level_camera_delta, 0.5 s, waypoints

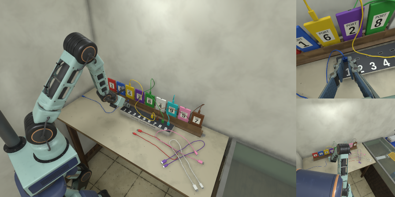R -126 789 915, 34 75 57, 85 0 -52, 15. Base. Camera 865, 2 62 78, 100 -3 0

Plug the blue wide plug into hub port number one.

R500510500499500501485 B500500500
